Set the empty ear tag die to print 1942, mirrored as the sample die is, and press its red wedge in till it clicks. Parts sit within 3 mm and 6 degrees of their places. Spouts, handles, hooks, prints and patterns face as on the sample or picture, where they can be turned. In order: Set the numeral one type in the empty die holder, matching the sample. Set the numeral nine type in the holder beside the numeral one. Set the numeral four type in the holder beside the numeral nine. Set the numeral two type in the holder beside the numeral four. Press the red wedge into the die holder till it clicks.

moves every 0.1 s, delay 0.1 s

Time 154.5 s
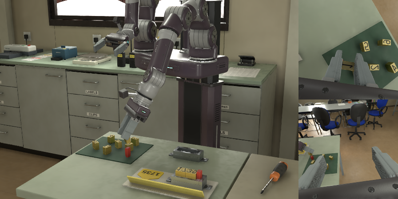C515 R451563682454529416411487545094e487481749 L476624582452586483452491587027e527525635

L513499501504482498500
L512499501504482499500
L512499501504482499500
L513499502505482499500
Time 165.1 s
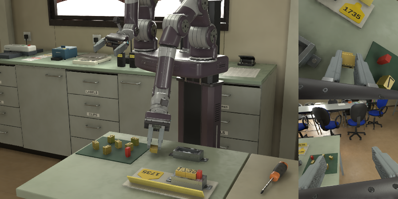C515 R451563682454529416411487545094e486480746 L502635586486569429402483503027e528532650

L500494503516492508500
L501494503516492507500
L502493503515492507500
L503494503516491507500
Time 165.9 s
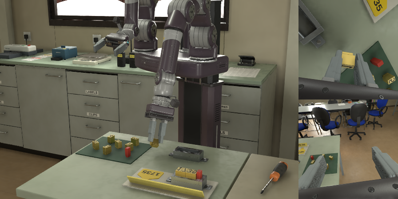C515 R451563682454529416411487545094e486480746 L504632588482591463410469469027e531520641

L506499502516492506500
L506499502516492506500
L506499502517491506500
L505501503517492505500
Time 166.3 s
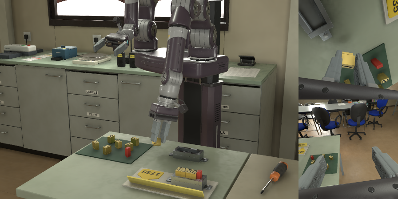C515 R451563682454529416411487544094e486480746 L506632588476596484418471451027e533517630

L504502503517492505500
L503503502516492505500
L502503503517493505500
L501504504517493504500
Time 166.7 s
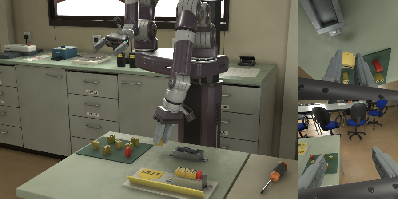C515 R451563682454529416411487544094e486480746 L508634589469595508428482433027e539524622

L500504504517493504500
L500504503514494503500
L500505503511496502500
L500505502507498502500
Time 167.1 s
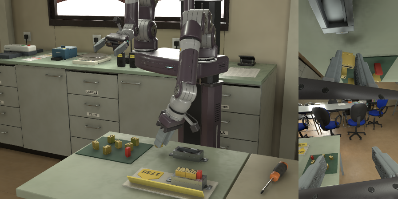C515 R452563682454529416411487544094e486480746 L508636591463589525435495425027e541531619

L500505501503499501500
L500507501501499501500
L499508502
L500507501
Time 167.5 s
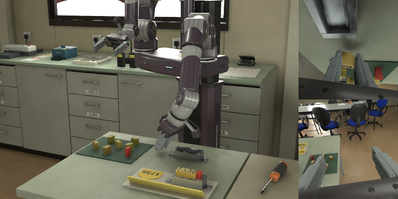C515 R452563682454529416411487545094e486480746 L508639591461587531436499423027e542537617

L500505501
hold
hold
hold
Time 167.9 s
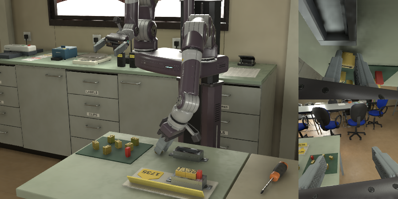C515 R452563682454529416411487545094e486480746 L508642591461587531436499423027e541539617

hold
hold
L499499501
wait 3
L500500502
L500501502
hold
hold
L500500502500500500514
L500499502
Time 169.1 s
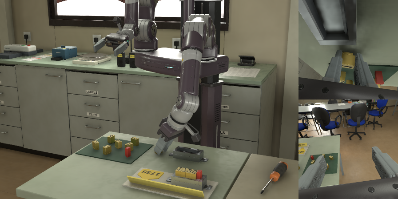C515 R451563682454529416411487545094e486480746 L508642591461587531436499423041e541540617

L499497501
L500495501
L500495501499502500500
L501495501498504500500
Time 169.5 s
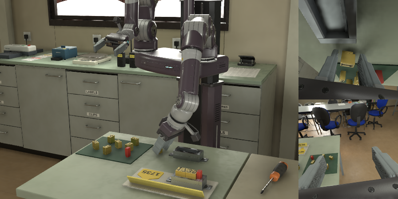C515 R452563682454529416411487545094e486480746 L508641591461587531436498423041e541539617

L501495501497508500500
L501496502496512500500
L501496501494515501500
L501496501493517501500
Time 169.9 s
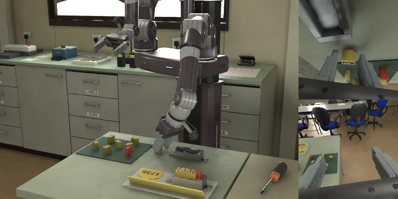C515 R451563682454529416411487545094e486480746 L508640591466588531424493435041e540537617

L501496501493518501500
L501495501493518502500
L501495501493517503500
L501496501492517503500
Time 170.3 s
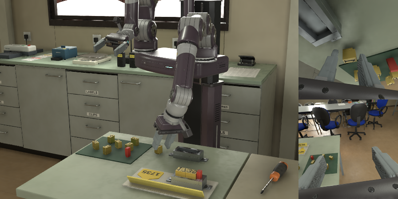C515 R451563682454529416411487545094e486480746 L508638591471591531411486456041e538535618

L501496501492517503500
L500496500492517503500
L500496500492517503500
L500495500492517504500
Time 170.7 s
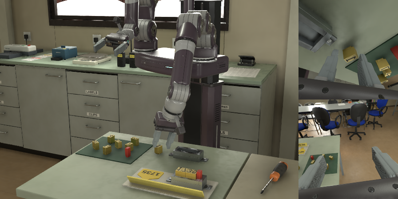C515 R451563682454529416411487545094e486480746 L509637591474593527404479482041e537533619

L501496501492516504500
L501496500492516505500
L500495500492516505500
L499495500492516505500
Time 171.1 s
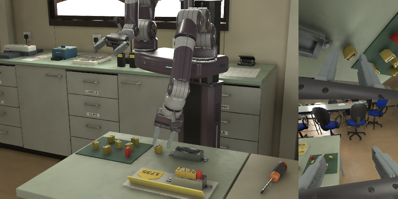C515 R451563682454529416411487545094e486480746 L509636590474594522405472510041e537529621

L499495500491516506500
L500495500491516506500
L500495501492516506500
L499496501493516507500
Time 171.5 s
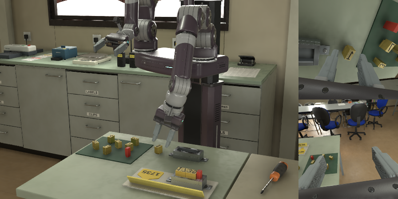C515 R451563682454529416411487545094e486480746 L509634590471594516413467537041e538526622

L499495500492516507500
L499495500492516507500
L499495501492516508500
L499495501493516508500
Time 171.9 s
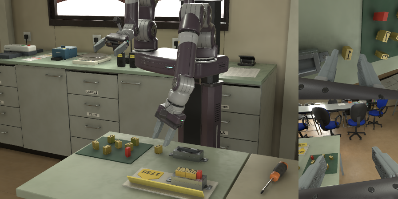C515 R451563682454529416411487545094e486480746 L508632589465593513428465560041e540524623

L499495501493516508500
L499495501493516509500
L499495501493516509500
L499494501493515509500
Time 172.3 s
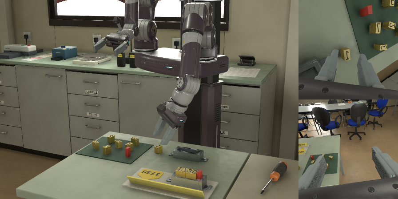C515 R451563682454529416411487545094e486480746 L508631589456589513453465581041e543524623

L499494501494515509500
L499494501494516509500
L499495502494515510500
L499495502494515510500
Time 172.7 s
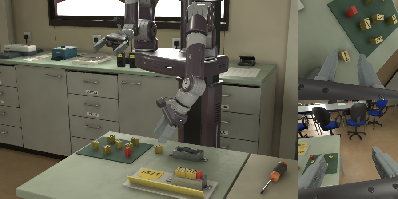C515 R451563682454529416411487545094e486480746 L507629590448584516478468592041e546526622

L500494501494516510500
L500494501495516510500
L500496501495515510500
L501499501495515510500
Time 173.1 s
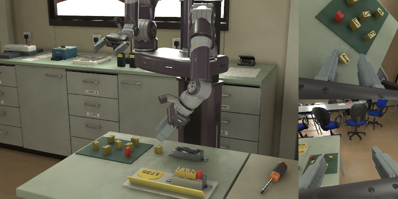C515 R451563682454529416411487545094e486480746 L507627590441578522502474597041e548529621

L502499501495515510500
L502500502496516510500
L501500502496516510500
L501500502496515510500
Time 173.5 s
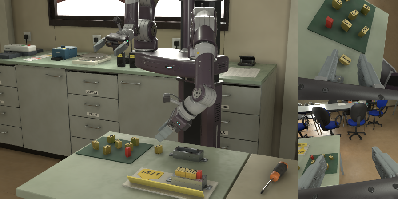C515 R452563682454529416411487545094e486480746 L508627590436570533532484593041e551538618

L501501502496515511500
L501501503497516510500
L502501502497515509500
L501501502497513509500
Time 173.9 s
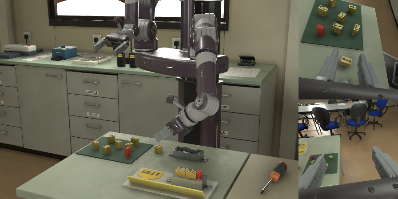C515 R452563682454529416411487545094e486480746 L508628590436562545554495584041e551548616

L501501502498510507500
L501501502499506504500
L501500502500503502500
hold
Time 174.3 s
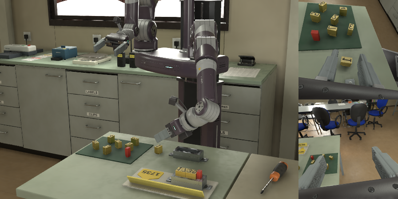C515 R452563682454529416411487545094e486480746 L509629590437558551563501577041e551554615

hold
hold
L496506504
L492514506499499500500
L492517506
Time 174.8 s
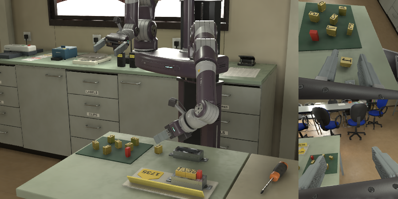C515 R452563682454529416411487545094e486480746 L507632592437558551563501578041e550556616

L495517505
L498513504
L499508502
hold
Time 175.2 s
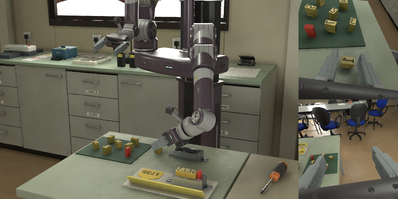C515 R451563682454529416411487545094e486480746 L506638593436558551563501578041e550560616

L500500501
hold
hold
L500499501500500500460
hold
